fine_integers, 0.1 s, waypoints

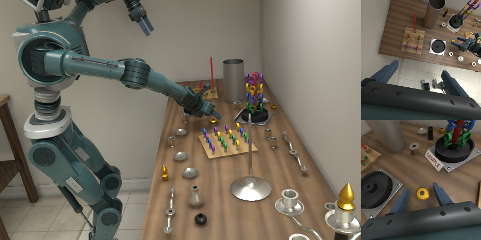R 640 -80 837, 61 41 -68, 55 -83 -1, 60. L 437 261 1174, 41 -10 -91, -25 -97 0, 110. Base. Camera 322 -1397 1439, 12 90 -41, 98 -17 -10
64024,-8010,83694,-25599,-7657,-11209,6014,43725,26126,117440,29938,-3785,6594,11000,0,0,0

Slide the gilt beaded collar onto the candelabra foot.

64022,-8011,82493,-25544,-7735,-11103,6014,43680,26030,117479,29900,-3925,6593,11000,-1,-1,0
